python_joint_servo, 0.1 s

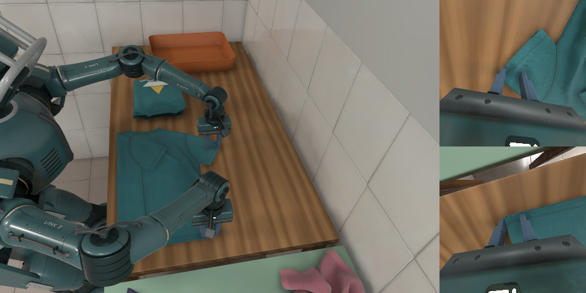R joints 107 38 -117 84 -75 76 -47, 527 -225 14, 0 0 -100, -100 2 0, 30. L joints 100 13 -113 54 -70 79 -54, 601 121 14, 1 0 -100, -100 1 -1, 29. Torso joints 252. Base. Camera 400 -722 869, 19 69 -70, 98 -20 6
right.servo_j([1.860, 0.659, -2.034, 1.473, -1.305, 1.323, -0.829])
right.gripper.move(0.030)
left.servo_j([1.743, 0.234, -1.977, 0.945, -1.220, 1.379, -0.937])
left.gripper.move(0.029)
torso.move(0.252)
base.move(0.000, 0.000, 0.000)

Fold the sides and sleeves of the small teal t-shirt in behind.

right.servo_j([1.854, 0.657, -2.037, 1.469, -1.308, 1.316, -0.831])
right.gripper.move(0.023)
left.servo_j([1.733, 0.229, -1.975, 0.927, -1.213, 1.384, -0.948])
left.gripper.move(0.023)
